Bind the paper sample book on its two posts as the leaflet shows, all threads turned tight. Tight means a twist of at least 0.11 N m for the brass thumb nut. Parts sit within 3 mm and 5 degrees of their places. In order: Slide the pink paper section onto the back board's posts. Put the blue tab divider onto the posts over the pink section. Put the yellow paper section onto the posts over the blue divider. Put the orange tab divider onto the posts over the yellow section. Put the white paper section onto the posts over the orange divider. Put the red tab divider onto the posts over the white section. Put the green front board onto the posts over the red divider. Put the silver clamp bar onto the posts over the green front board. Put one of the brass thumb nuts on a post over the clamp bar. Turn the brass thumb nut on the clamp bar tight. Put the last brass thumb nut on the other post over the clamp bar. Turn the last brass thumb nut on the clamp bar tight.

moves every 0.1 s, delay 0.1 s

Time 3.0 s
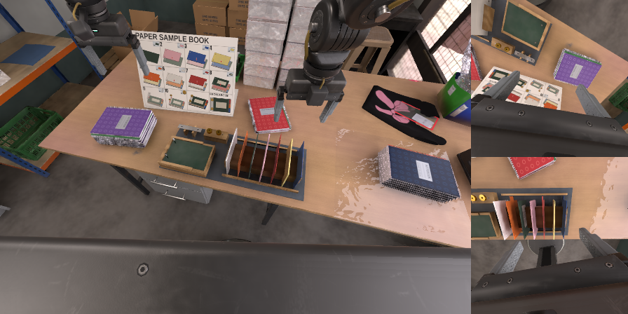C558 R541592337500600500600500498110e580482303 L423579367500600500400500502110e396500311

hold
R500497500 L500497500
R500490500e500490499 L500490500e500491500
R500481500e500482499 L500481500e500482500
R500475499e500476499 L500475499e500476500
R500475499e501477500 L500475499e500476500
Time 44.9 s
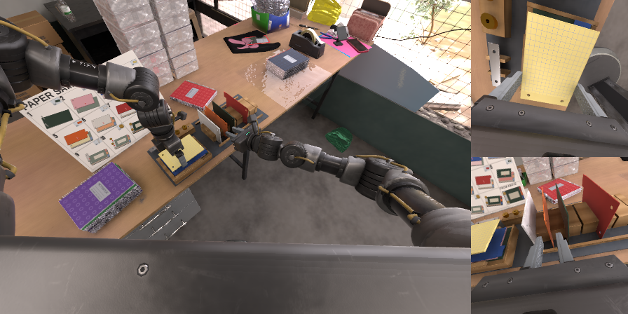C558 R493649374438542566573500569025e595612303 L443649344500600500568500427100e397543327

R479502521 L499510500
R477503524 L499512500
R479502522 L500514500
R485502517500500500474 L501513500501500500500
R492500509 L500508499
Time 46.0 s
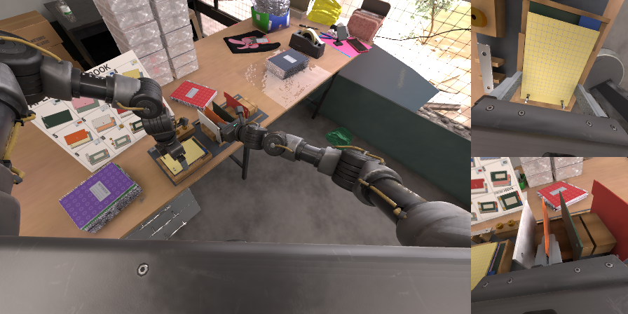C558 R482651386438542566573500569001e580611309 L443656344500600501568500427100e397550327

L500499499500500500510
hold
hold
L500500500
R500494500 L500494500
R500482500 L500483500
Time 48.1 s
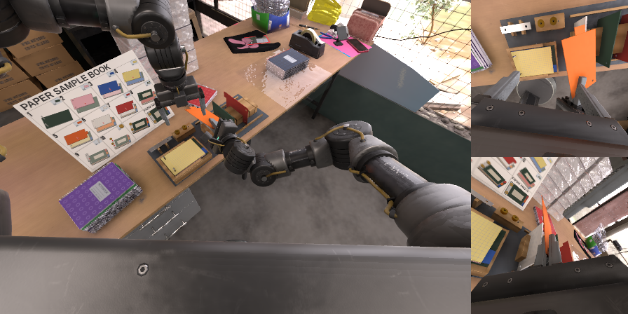C558 R476627367453519586530412536001e572597320 L459614359500600500590500544110e410523328

R481506487525498479500e467531480 L519520507500469500500
R481506487522498483500e476533476 L517523506500473500500
R482504489516498487500e483525480 L513520504500480500500
R486503492511498492500e489516486 L508514502501488500500
R493501496e495508493 L504507501501494500500
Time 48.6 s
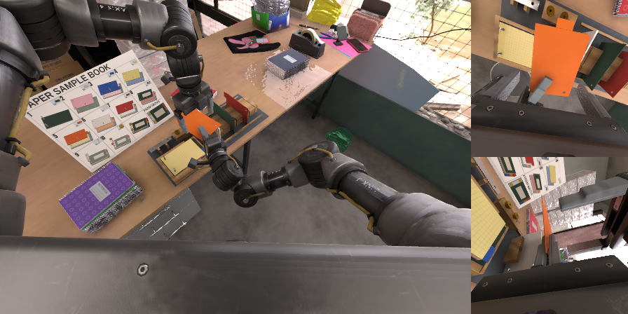C558 R467630361453502588501400503001e557608312 L467623362500600499562501578110e419530332

L501502500
hold
hold
L499506500
Re503504497 L499512500
L498515500
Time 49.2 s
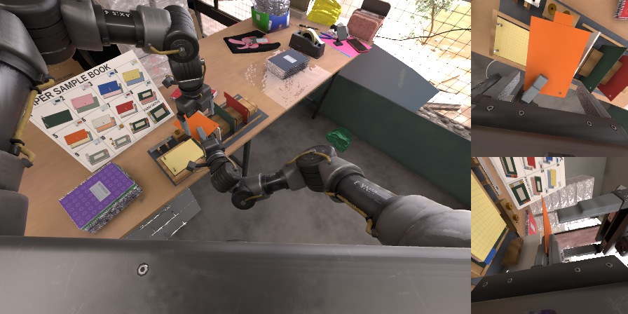C558 R466630361452500588500400500001e556610310 L468625363500600500559500580110e420532332

L499512500
L500510500
R500500499 L500508500500500500482
L500505500
hold
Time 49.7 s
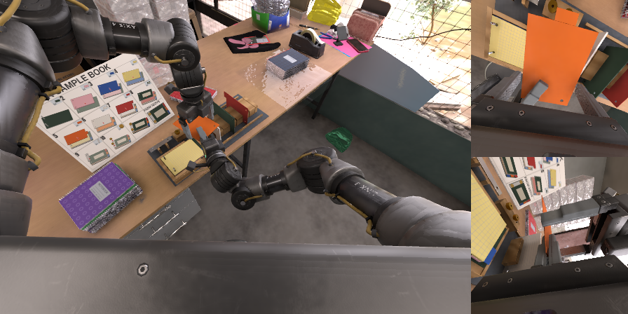C558 R466630361453500588500400500001e557611309 L467631363500600500559500580100e420537333

hold
R500499500500500500525
hold
L500500500500500500490
hold
R501500498
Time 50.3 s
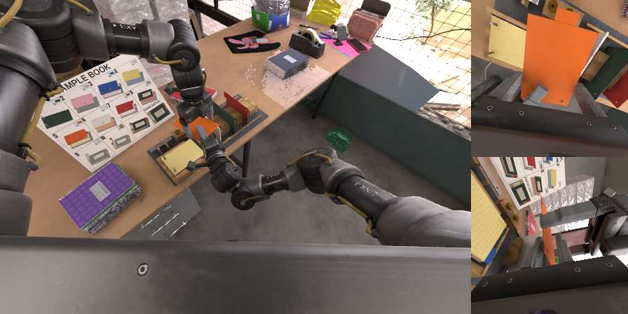C558 R466630361452500588500400500026e557611310 L467631363500600500560500580100e420537333

R505500490e507508493 L496500501
R511500480e513517486 L491500502500501500500
R518501467499500501500e522528474 L488501501500504500500
R523501461497499503500e528534465 L488501498500508500500
R523504471491498510500e534530465 L488501494500515500500
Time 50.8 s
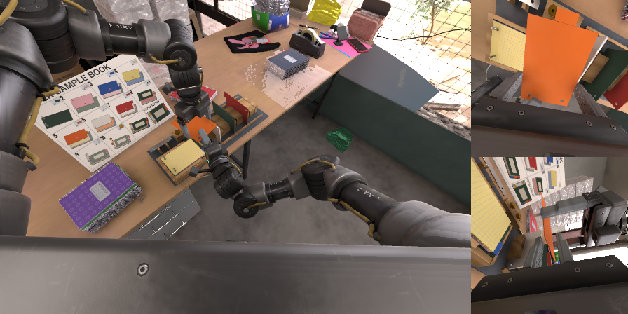C558 R470630354452501588500400501026e561617305 L465631363500600500561500579100e418537333

R520507489484498518500e534515479 L489502491500522500500
R515509504479498522500 L488504488500529500500
R512510511477498523500 L486505487500533500500
R510510515476498522500 L485505485500535500500
R510510515476499522500 L485505484500535500500
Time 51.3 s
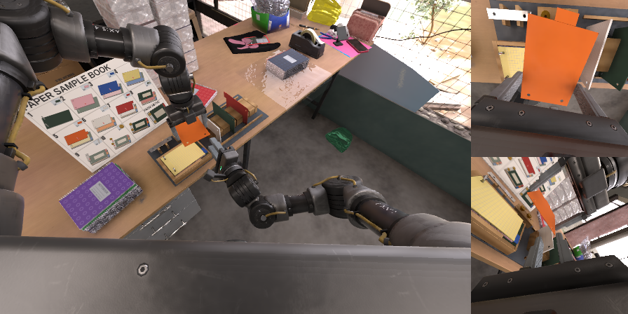C558 R478634349448510585526407527026e576623296 L458633359500600500587500550100e412535331

R510510514475500521500 L485505484500536500500
R510510514475501521500e524487508 L485504485500536500500e487493495
R510510515474502520500e522486508 L485504485500535500500e488492495
R510511515474503519500e520487507 L485506485500535500500e488494495
R509513516474504519500e517489505 L486511485500535500500e487502496
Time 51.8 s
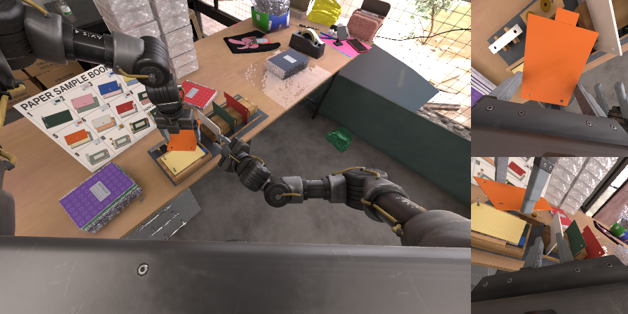C558 R483639356442525578554440559026e587618300 L451635351500600500600500492100e405532329

R507516517474505518500 L486516486500535500500e483513496
R505517518475505517500 L487522488500533500500e486520498
R503518518477504515500 L488526490499531500500e485525498
R501516515481503511500 L490524493500525500500e488524498
R500513511486503507500 L493519494500518500500e491521498
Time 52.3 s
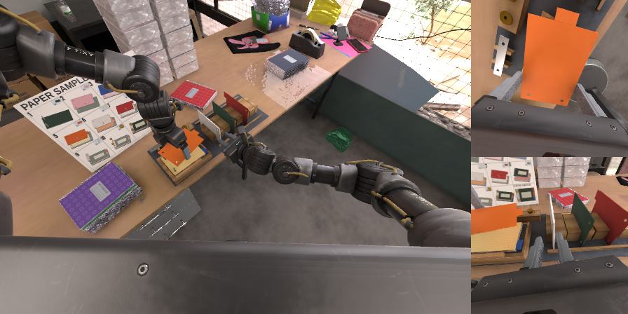C558 R486646364439538569570486570026e592614302 L445644345500600500580500439100e399539327

R500506505493502504500 L497510497500509500500e495509499
R500502501
hold
hold
hold
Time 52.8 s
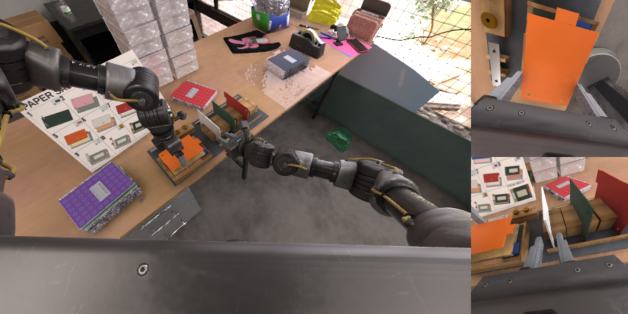C558 R486649367438542566573500569026e591614303 L443649343500600500569500427100e396544327

R493500507 L500503500501501499500
R486501514 L500506500
R479502521 L500510500
R478503523 L500511501
R480502522 L500512500
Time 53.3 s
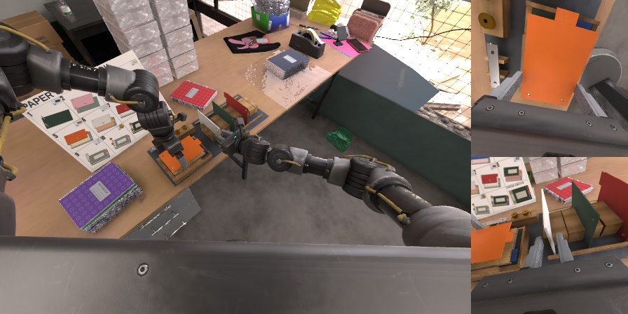C558 R480650373438542566573500569026e583613306 L443651344501600501568500427100e396546327

R484501517500500500474 L500512500
R491501509 L500508500
hold
hold
hold
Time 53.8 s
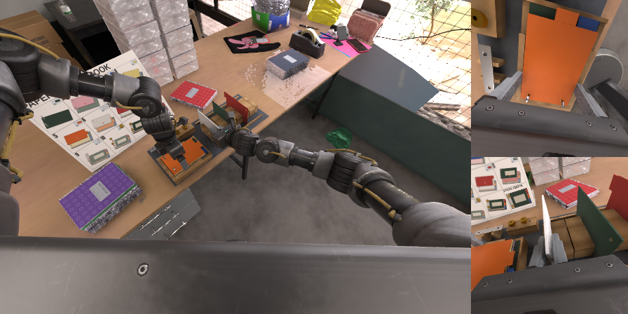C558 R475651379438542566573500569006e577612308 L443655344501600500568500427100e397549327

hold
hold
hold
L500500499500500500510
R500498500 L500498499
R500488499 L500490499
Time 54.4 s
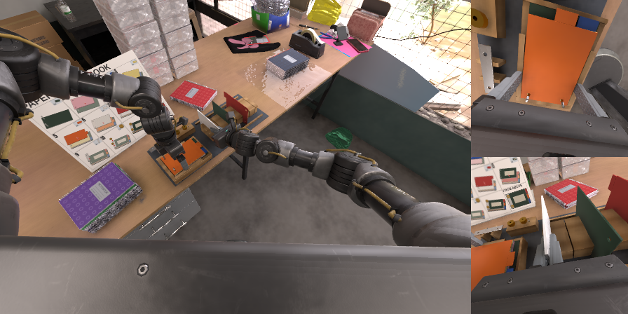C558 R475651379438542566573500568003e577612308 L443655343501600500568500427110e397549327

R500474499e507488509 L500479500500499500500
R501456499 L501464501500498500500
R501444497501499500500 L503454503500494501500
R503441494504499497500 L506451507499485501500
R504447491509498492500e511477514 L509453511499476501500e507468498
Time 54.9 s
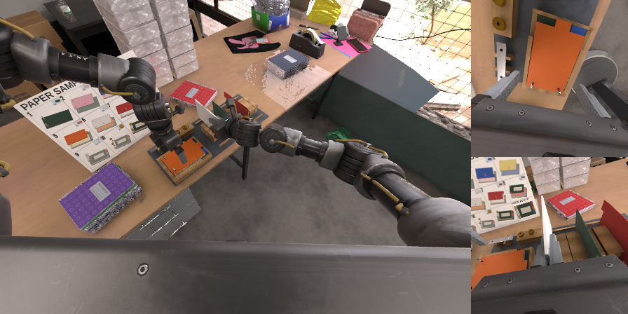C558 R475633378438542566572499569003e581607312 L444641344500600501572500431110e395540326

R502468488516497486500e506482511 L511457514500471500500
R499489485522497481500e500489507 L512461515500470500500
R498504482525497477500e493494506 L513467515500469500500
R498506482526498476500e487492508 L512472514499469500500
R497506484525498476500e479488512 L514478513500469500500
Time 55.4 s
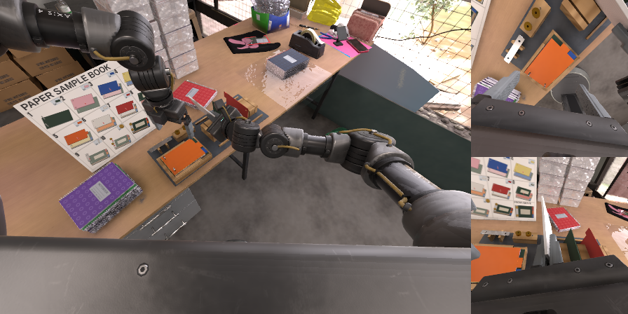C558 R475623370447535577561453564003e581599318 L450620352500600500598500478110e400526325

R496507486525498476500 L515483513500469500500
R494507488525497476500 L515488512500469500500
R493507490526497476500 L515491511500470500500e519491504
R491507491527497477500e459508497 L515494510500470500500e521490504
R489507492527497477500e466527484 L517497510500469500500
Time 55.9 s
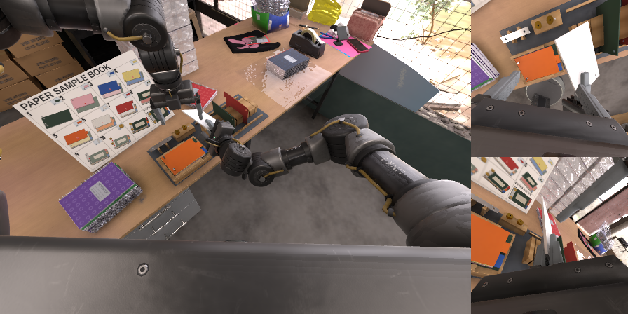C558 R473627364453519586530412536003e565594322 L457614358500600500595500530110e409523327

R488508491526498479500e474537477 L518504509500469500500
R486506492524498481500e479534476 L518510509500469500500
R487505494519498485500e486526480 L517518508500472500500
R489504496514498489500e492519484 L515521506500475500500
R493502497508498494500e497511491 L512520504500481500500
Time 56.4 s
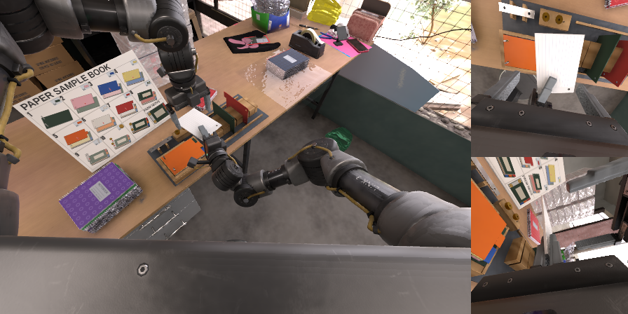C558 R467630361453502588502400503003e556608312 L465620362500600500570500572110e417529331

R497501498 L510515502500486500500
L505508501
L502504500500497500500
hold
hold
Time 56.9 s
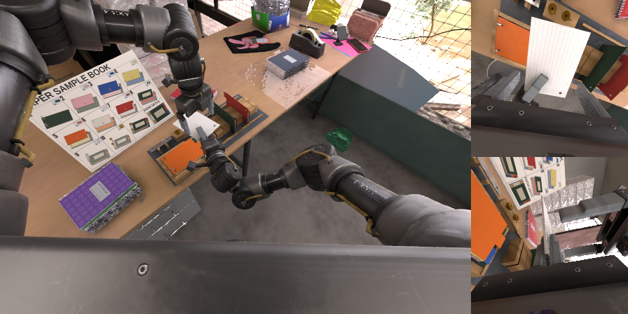C558 R466630361452500588500400500003e556609311 L468624363500600500559500580110e419533332

hold
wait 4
L500506499
Re503503497 L499513499
L499515499
L499512500
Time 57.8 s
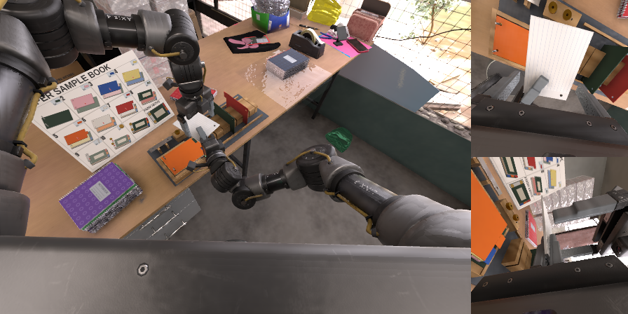C558 R466630361452500588500400500003e556610311 L468627362500600500560500580110e419534333

L500510500
L500508500501500500482
L500506500
L500502500
hold
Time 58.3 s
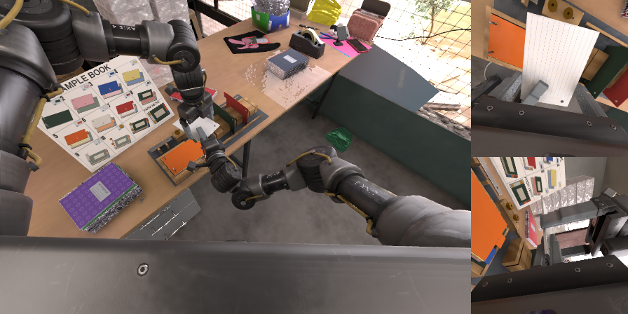C558 R466630361452500588500400500003e556610310 L467631362500600500560499580100e419538333

R501499500500500500522
hold
hold
hold
R500500498 L499500500
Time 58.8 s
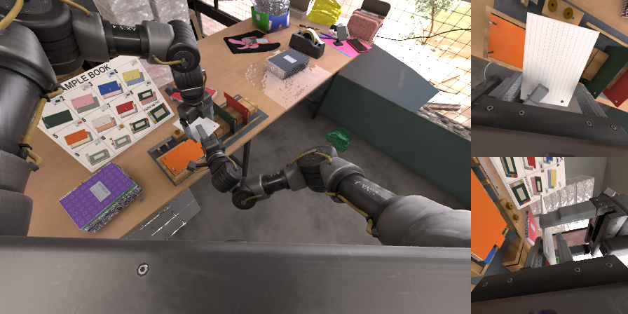C558 R466630361452500588500400500025e557610310 L467631362500600500560499580100e419538333

R505500490e506509494 L495500501
R511500480e513517486 L491500502
R519501468499500501500e523528475 L489500501500504500500
R526501463497499504500e531533466 L489500498500508500500
R532504478491499511500e543527470 L489501494500516500500
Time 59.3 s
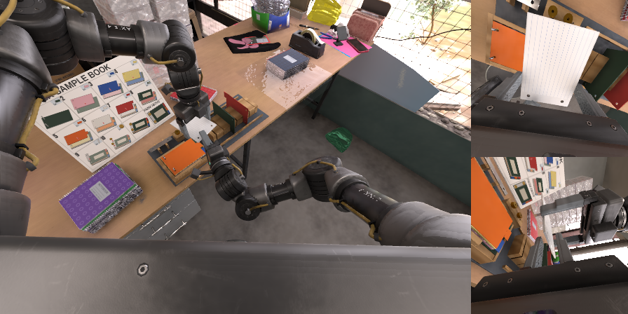C558 R471630352452501588500400502025e561616305 L464631363500600500562500578100e417538332

R535506502484498518500e549508487 L489502491500522500500
R533509522479498521500 L487504488500529501500
R530511530477497522500 L486505486500533501500
R529510533476498522500 L485505485500535500500
R529510533476499522500 L484505485500535500500
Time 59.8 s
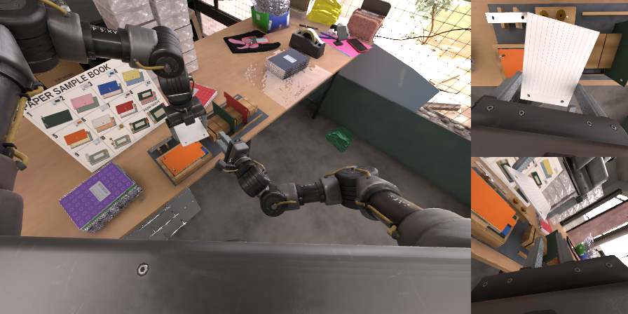C558 R486634356447512584529410531025e583618300 L458633357500600501590500544100e411536331

R530509532475501521500 L485505484500535500500e486494495
R529510532475501520500 L485505484500535500500e488493495
R530510533474502520500 L486504485499535500500
R530512534474503520500 L485506485499536500500
R530513535473504519500e519479507 L485510485500536500500
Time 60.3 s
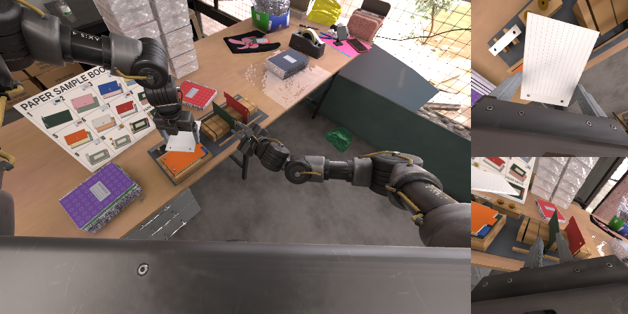C558 R500639373442526577557445561025e600607305 L451635350500600500599500486100e404533329

R528516537473504518500e512481508 L485516486500535500500
R526517538475504516500e504485509 L487522489500533500500e487517498
R522519536477504514500e497490509 L488526490500530500500e487524498
R517516531482504511500e493493509 L490524493500524500500e487526498
R511511522487503508500 L493518495500518500500e491523498
